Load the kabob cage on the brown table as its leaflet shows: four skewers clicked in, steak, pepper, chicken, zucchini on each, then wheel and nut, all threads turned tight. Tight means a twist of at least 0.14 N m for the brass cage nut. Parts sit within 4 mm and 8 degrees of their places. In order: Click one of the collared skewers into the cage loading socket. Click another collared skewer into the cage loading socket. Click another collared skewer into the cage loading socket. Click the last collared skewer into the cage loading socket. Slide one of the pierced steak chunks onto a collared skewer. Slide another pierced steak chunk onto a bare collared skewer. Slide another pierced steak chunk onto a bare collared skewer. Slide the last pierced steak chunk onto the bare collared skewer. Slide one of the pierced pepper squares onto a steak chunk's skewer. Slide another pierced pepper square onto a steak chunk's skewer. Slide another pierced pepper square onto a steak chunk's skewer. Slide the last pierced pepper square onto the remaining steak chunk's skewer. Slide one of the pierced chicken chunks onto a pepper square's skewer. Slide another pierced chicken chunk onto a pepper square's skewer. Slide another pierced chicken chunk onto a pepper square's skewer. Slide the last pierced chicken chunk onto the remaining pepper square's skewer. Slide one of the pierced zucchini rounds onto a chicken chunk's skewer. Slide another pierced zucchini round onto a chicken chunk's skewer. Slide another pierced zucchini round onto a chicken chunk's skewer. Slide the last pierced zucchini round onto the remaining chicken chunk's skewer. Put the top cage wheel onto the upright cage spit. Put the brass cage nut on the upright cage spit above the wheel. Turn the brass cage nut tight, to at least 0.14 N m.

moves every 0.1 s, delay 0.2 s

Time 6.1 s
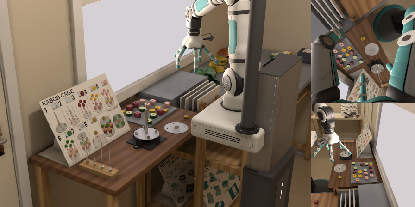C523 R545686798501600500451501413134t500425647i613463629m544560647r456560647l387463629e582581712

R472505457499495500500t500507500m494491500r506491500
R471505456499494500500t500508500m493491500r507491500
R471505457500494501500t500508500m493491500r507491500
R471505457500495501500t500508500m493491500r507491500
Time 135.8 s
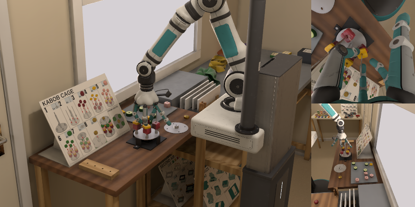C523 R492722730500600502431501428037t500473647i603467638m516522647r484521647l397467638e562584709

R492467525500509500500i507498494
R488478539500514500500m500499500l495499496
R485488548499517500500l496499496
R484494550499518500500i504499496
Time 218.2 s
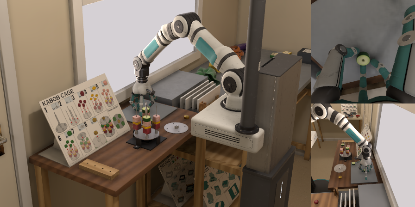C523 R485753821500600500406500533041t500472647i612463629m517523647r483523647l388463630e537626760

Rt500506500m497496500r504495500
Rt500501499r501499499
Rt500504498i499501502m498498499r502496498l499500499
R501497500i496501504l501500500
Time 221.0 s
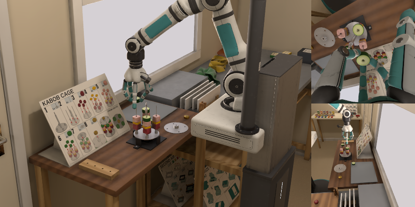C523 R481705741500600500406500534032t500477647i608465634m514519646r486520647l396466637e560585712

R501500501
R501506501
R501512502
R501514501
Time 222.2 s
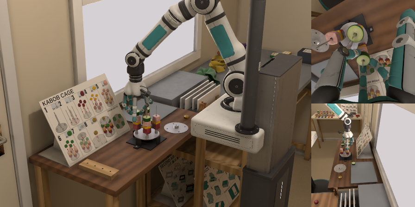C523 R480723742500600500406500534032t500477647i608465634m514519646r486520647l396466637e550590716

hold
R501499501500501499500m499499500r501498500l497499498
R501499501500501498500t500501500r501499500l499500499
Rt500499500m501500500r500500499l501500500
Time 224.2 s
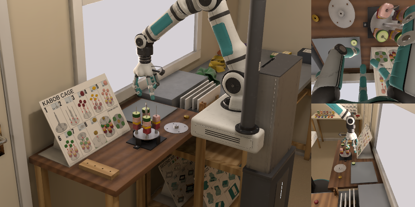C523 R491713776500600499400500495040t500472647i613463629m516523646r483523647l388464629e555591728

R505547512501496501500
R503537505
R502525502501499500500
R502513500
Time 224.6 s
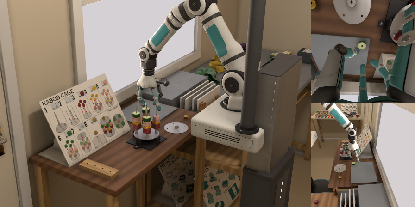C523 R494733784500600499401500486040t500472647i613463629m516523646r483523647l388464629e547599737

hold
hold
hold
R500510500m501500500r500501500
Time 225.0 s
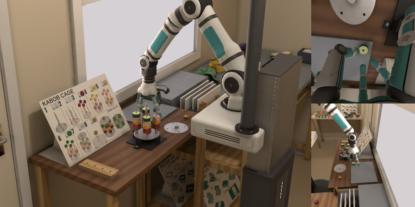C523 R494739784500600500401500485040t500472647i613463629m516523646r483522647l388464629e546600739

R500520500
R500524500
R501523500
R501520500
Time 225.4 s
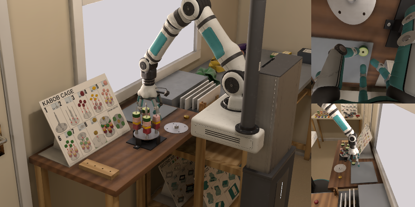C523 R494744784500600500401500486041t500472647i613463629m517523646r484523647l388464629e542604741

R501515500
R501508500
hold
hold
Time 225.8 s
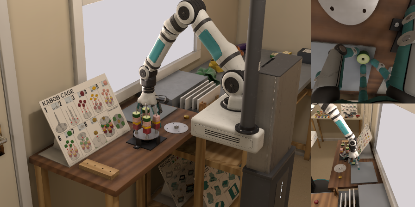C523 R494753784500600500401500486041t500472647i613463629m517523646r483523647l388464629e539608744

hold
Rt500503500m498498500r502496499
Rt500505500m497497500r503495499
Rt500505500m497497500r503495500
Rt500505500m497496500r503496500
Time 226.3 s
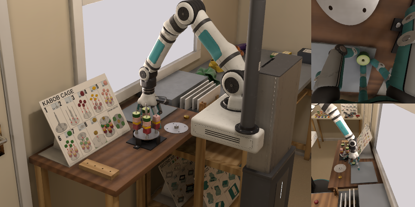C523 R494753784500600500401500486036t500475647i613463629m516521646r485521646l388464629e539608744

Rt500500499m497496500r500501500
Rt500503499i498500501m499498499r502498499l501500501
R501493499t500503498i495501504l503501503
R501481500m500500499l504501504
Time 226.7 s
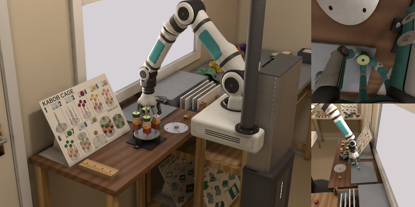C523 R494753784500600500401500486032t500476647i612464629m514519647r486520647l388464629e539608744

R501470500i497501503m499499499r501498499l505501504
R502463500i497501503l505502504
R502459497i496502503
R503457492i496502503l503501502
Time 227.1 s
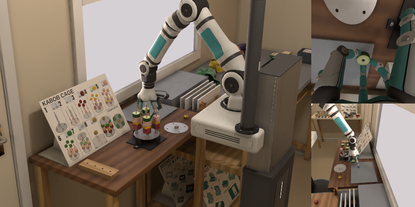C523 R494741784500600500401500486032t500477646i608465633m515520647r486519647l393465634e544602740

R504458483500501500500
R506462474
R508466467499502500500
R509470463499502500500
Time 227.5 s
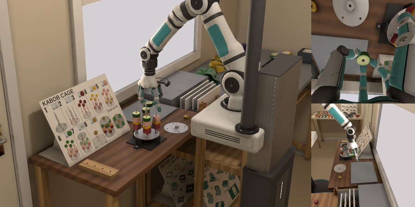C523 R495723777500600501401500486032t500477646i604466636m514520647r486519647l396466636e554592729

R510474461500502500500
R510476458499502499500
R510479458499503500500
R510482459499503500500
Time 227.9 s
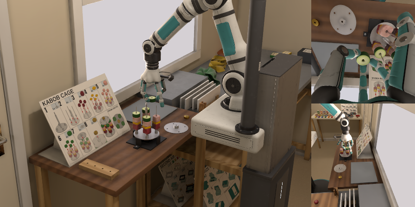C523 R499712760500600501401500490032t500477646i604466636m514520647r486519647l396466636e565584716

R510485464
R507489473499501500500
R504494485
R502498495
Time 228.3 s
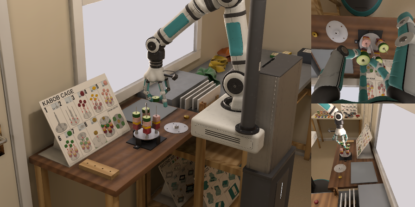C523 R503705744499600501400500493032t500477646i604466636m514520647r486519647l396466636e576581707

R501499500
hold
hold
hold
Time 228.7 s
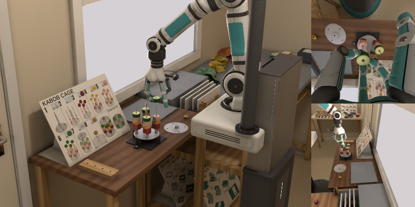C523 R503705743500600500400500493032t500477646i604466636m514520647r486519647l396466636e577581707

hold
Rt500502500r501497499
R501500501
hold
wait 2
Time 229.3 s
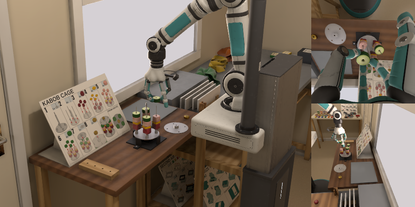C523 R503705743500600500400500493032t500476647i604466636m514520646r486519647l396466636e576581707

R501506501
R501513501500499500500
R501515501
R501514500
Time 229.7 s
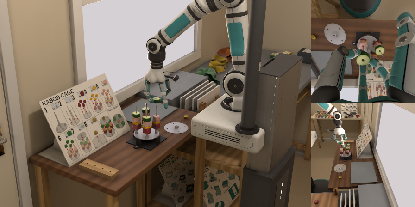C523 R503708743500600500400500492032t500476647i604466636m514520646r486519647l396466636e574582708

R501519500
R501525500
R501525500
R501522500
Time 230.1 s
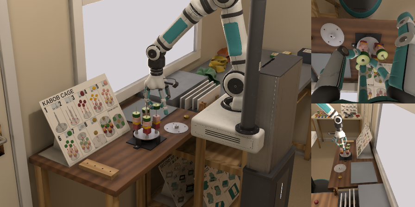C523 R503717743500600500400500492032t500476647i604466636m514520646r486519647l396466636e568583711

R502513501
hold
hold
hold
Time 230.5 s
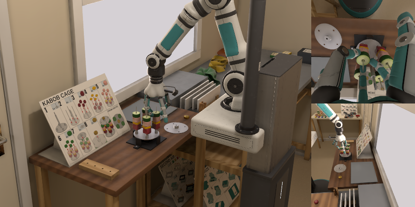C523 R503723743500600500400500492032t500476647i604466636m514520646r486519647l396466636e564584713

R501499500500500501500t500502499r501498499
R501499500500500502500t500501500m500499500r500499500
Rt500499500m500501500r500501500
hold
